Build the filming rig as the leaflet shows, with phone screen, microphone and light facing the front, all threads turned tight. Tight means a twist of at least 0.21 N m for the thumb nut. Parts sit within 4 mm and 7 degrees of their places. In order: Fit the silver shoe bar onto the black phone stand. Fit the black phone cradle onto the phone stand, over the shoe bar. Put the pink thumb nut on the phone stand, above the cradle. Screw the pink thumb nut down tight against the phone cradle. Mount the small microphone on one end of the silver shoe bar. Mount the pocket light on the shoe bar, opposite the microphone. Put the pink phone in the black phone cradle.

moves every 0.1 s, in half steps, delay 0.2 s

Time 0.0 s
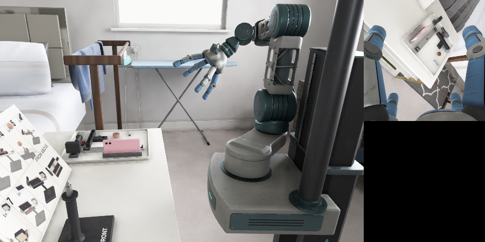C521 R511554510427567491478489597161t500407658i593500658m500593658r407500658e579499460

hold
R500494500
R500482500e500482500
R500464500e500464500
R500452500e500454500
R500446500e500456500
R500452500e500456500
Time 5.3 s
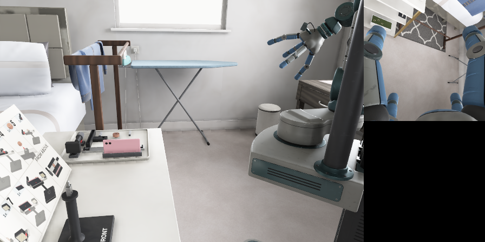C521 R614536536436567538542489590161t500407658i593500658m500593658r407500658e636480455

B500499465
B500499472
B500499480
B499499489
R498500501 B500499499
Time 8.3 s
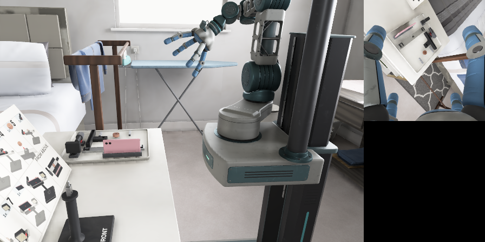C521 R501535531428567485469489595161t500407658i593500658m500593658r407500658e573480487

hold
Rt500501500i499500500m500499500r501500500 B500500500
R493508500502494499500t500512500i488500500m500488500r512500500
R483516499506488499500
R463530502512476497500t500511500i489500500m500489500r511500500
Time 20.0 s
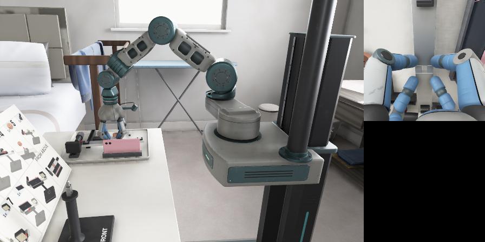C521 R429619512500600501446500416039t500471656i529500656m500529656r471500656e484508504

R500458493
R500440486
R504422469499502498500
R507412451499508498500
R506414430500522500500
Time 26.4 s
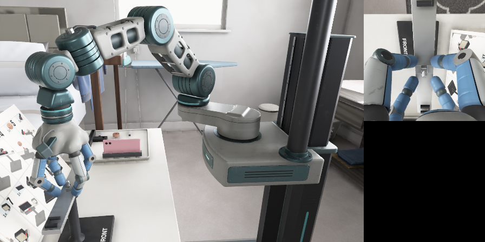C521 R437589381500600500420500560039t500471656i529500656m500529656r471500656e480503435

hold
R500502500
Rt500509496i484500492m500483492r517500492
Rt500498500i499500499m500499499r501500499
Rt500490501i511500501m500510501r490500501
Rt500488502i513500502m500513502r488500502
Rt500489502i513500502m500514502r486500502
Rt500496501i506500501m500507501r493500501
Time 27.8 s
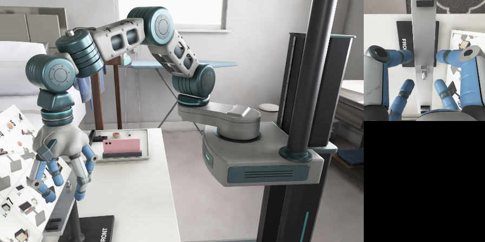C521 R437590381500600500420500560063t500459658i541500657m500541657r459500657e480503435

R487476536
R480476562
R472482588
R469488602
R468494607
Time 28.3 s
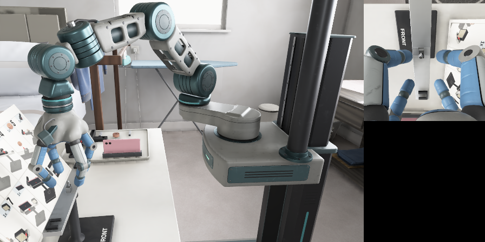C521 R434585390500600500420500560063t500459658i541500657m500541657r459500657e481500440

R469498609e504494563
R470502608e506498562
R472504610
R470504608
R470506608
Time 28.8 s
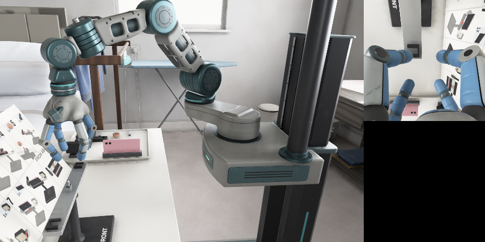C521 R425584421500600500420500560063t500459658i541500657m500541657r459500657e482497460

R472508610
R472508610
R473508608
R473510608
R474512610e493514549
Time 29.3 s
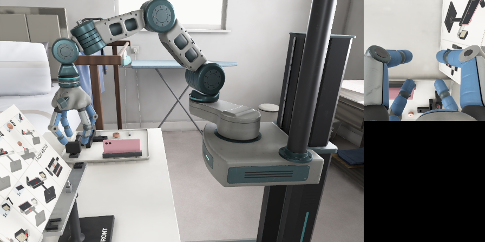C521 R418586449500600500420501560063t500459658i541500657m500541657r459500657e481497473

R473512608e493518549
R476512609
R475514607
R475516607501498502500
R476516609
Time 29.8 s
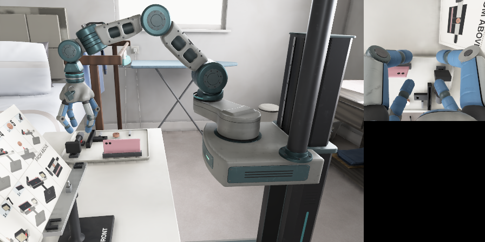C521 R412589475501600500420501560063t500459658i541500657m500541657r459500657e479500483

R476516609
R475518607
R475522607e477538547
R477524606e478546549
R479528607
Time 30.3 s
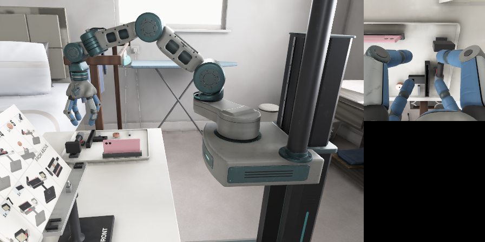C521 R404594506500600500420501560063t500459658i541500657m500541657r459500657e472508498

R479532607
R477536604
R479542598
R481548587
R484552573
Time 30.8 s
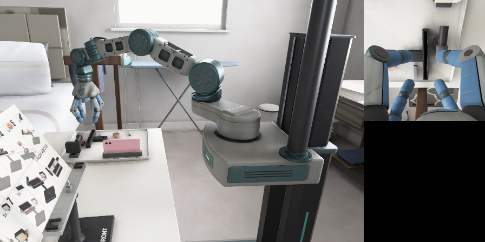C521 R399602531500600499420501560063t500459658i541500657m500541657r459500657e466519508

R488552550
R492546529
R496534512
R499522506
R498510501
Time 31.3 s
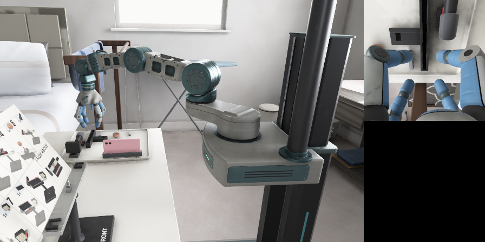C521 R396614545500600499420501560063t500459658i541500657m500541657r459500657e460535514

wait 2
R500500500
hold
R500502500t500511500i489500500m500489500r511500500
R500506500
R500514500t500504499i495500499m500495499r506500499
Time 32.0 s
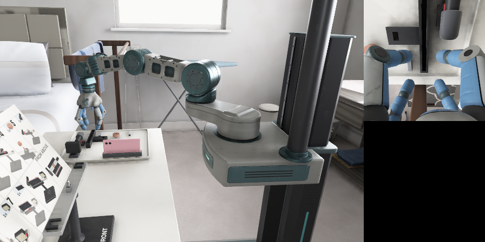C521 R396617545500600500420500560062t500459658i541500657m500540657r460500657e460537514

R502520499t500513495i480500493m500480492r520500492
R502524499t500504498i495500498m500494498r506500498
R502526499t500513496i483500493m500483493r517500493e499520503
R500524500t500496503i506500504m500507504r493500504
R500520500t500502500i496500500m500497500r504500500
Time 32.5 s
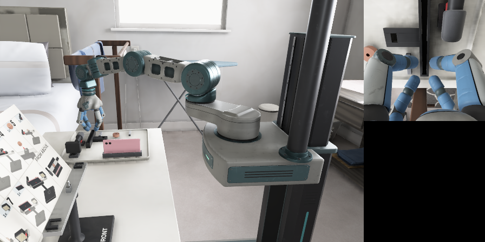C521 R396620545500600500420500560029t500475655i523500654m500522653r478500654e459539514

R500516500t500493503i511500506m500512506r489500505
R502520499i512500506m500513506
R502522499i515500506m500515506
Ri508500503m500507502
Ri501500500m500500499
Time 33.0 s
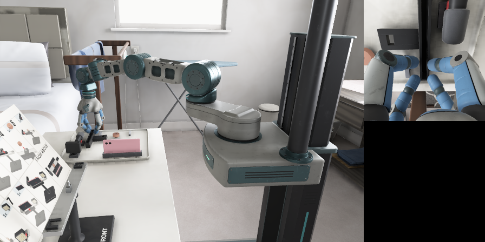C521 R396625545500600500420500560038t500471657i528500657m500528657r472500657e459543514

Ri498500499m500497499
Ri497500499
Rt500504500i493500499m500495500r505500500
Rm500495500
Rt500504500i494500500m500495500r505500500
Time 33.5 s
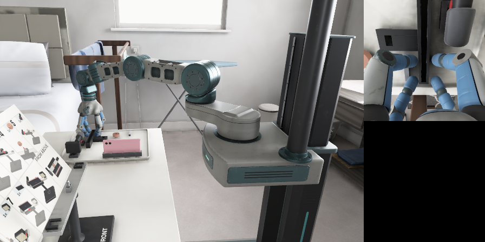C521 R396626545500600500420500560041t500471657i531500658m500530658r470500658e459543514

Rt500504500i495500500m500495500r505500500
Rt500504500i495500500m500495500r505500500
Rt500501500i498500499m500498499r502500499
Rt500505497i490500495m500490495r510500495
Rt500511495i482500491m500482491r518500491
Rt500514493i477500488m500477488r523500488
R500496500m500479489
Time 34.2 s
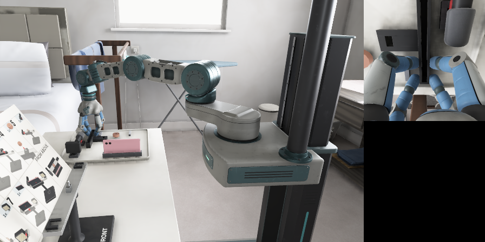C521 R396626545500600500420500560027t500477657i522500657m500523657r478500657e459543514

R500494500r521500489
R500492500
R500490500
R500486500
R500482500
R500480500
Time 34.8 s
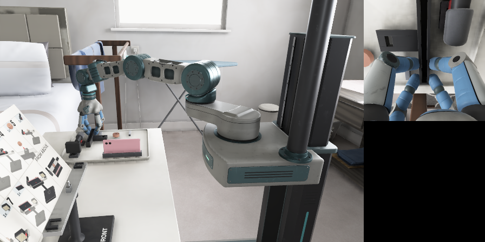C521 R396624545500600500420500560026t500478656i522500657m500522657r478500657e459542514

R502482499
R502482499
R500484500
R500490500
R500494500
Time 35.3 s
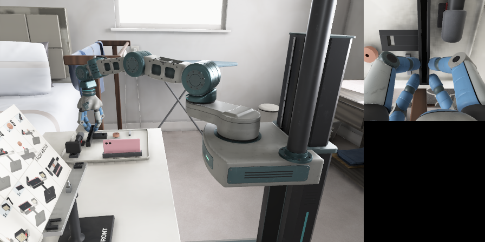C521 R396619545500600500420500560025t500478656i521500657m500522656r478500657e460539514

hold
hold
R499498498
hold
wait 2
R500502500
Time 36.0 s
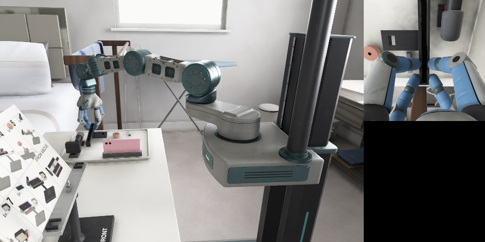C521 R396618545500600500420500560025t500478656i521500657m500522656r478500657e460538514

R500506500
R500510500
R500514500
R503518501
R503518501
R500514500
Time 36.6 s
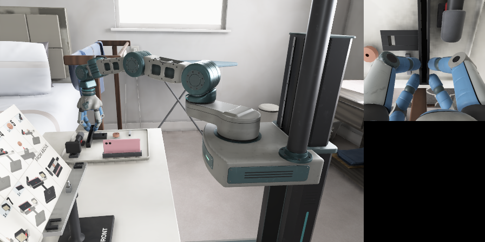C521 R396620545500600500420500560025t500478656i521500657m500522656r478500657e459539514

R499510498
R499508498
hold
hold
hold
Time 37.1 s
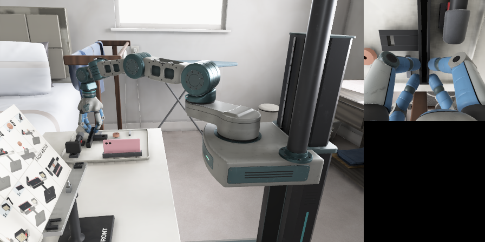C521 R396622545500600499420501560025t500478655i521500656m500522656r478500657e459541514

Rt500506498i490500496m500490496r511500495
Rt500501500i500500501m500501500r499500500
Rt500498500i502500500m500502500r498500500
Rt500496500i504500500m500504500r496500500
hold
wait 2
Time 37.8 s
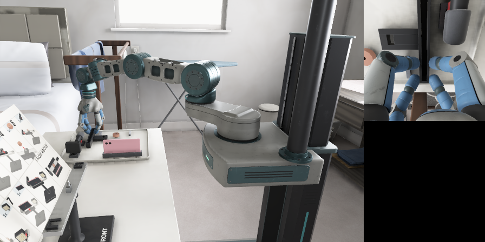C521 R396623545500600499420501560031t500475656i524500657m500525657r475500657e459541514

Ri502500500m500502500r498500500
Rt500498501i503500500r498500500
Rm500502500r498500500
Rt500497501r498500500
Ri501500501m500501500
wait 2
R500504500
R500510500
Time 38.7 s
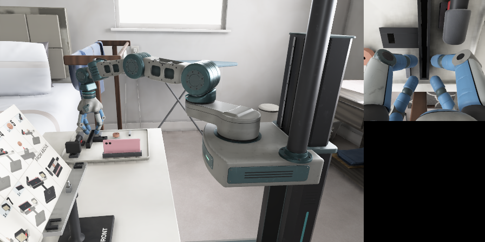C521 R396623545500600500420500560039t500471657i529500658m500529657r471500657e459541514

R500512500
R500510500
hold
R500502500
hold
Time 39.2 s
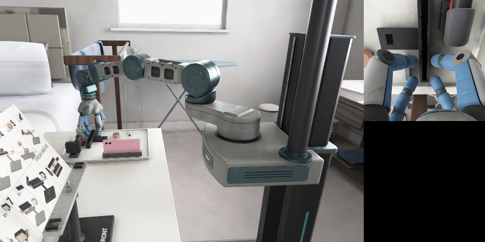C521 R396625545500600500420500560039t500471657i529500658m500529657r471500657e459542514

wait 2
Rt500504500i495500500m500496500r505500500
hold
Ri494500500m500496500
Rt500504500i494500500m500496500r505500500
Rt500504500i499500499m500496500r505500500
Rt500499500i500500499m500495500r500500499
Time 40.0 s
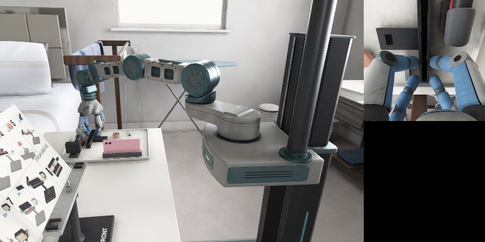C521 R396625545500600500420500560032t500474657i525500658m500525657r475500658e459542514

Rt500504498i490500496m500492497r508500496
Rt500510495i481500491m500485492r516500492
Rt500515493i475500488m500479488r523500488
Ri478500489r522500489
R502498499
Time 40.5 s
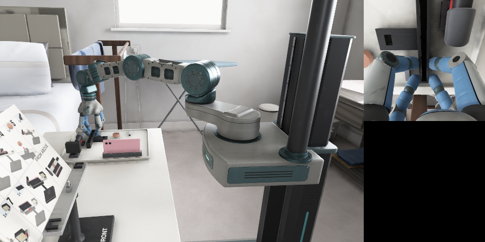C521 R396625545500600500420500560026t500477656i521500657m500522657r477500657e459542514

R503494498
R510492496
R516494492e514476508
R518496484e519472505
R519498477
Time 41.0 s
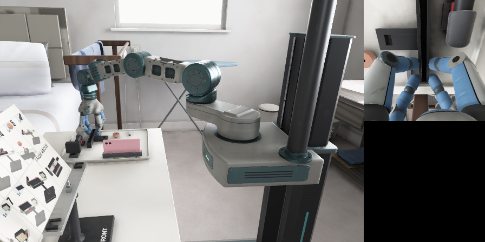C521 R398624544500600500420500560026t500477656i521500657m500522656r478500657e460540514

R514498473
R513498471
R513498471
R513500471
R510500475
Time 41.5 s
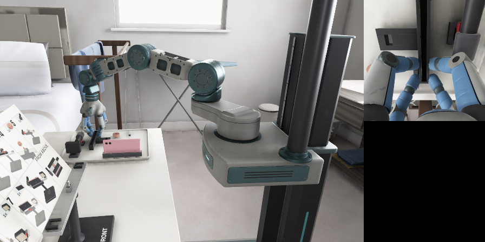C521 R402624537500600500420500560026t500477656i521500657m500522656r478500657e464531513

R512504481
R511504491
R508504497
R504504500
hold
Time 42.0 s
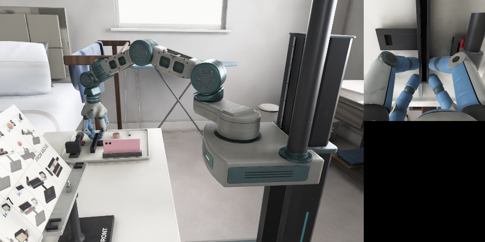C521 R405625534500600500420500560026t500477656i521500657m500522656r478500657e466528512

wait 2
Rt500507497i489499495m500490495r511499495
Rt500501500i501500500m500499500r499500500
Rt500498500i502500500m500502500r498500500
Rt500496500i504500500m500504500r496500500
Rt500489500i512500500m500511500r489500500
Rt500474500i528500500m500527500r474500500
Rt500472500i531500500m500530500r471500500
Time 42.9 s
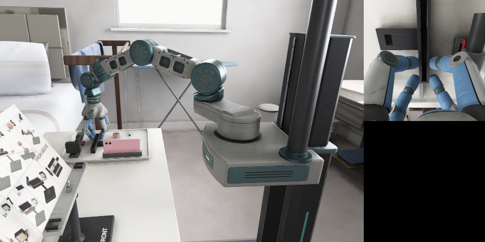C521 R405625534500600500420500560031t500475657i524500657m500524657r475500657e466528512

Rt500481500i521500500m500521500r479500500
Rr490500500
Rt500498501
hold
R500498500
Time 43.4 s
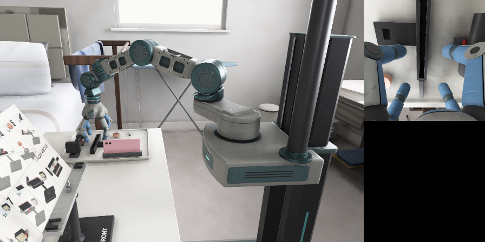C521 R405625534500600500420500560089t500446657i554500657m500554657r446500657e466528512

R500496500
R500494500
R500492500
R500488500
R500484500
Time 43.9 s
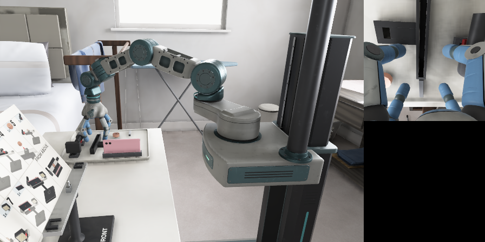C521 R405625534500600500420500560090t500445658i554500657m500554657r445500657e466528512

R502480499502502499500
R504480495502506499500
R506482491500512500500
R510488489500520500500
R510492486500526500500
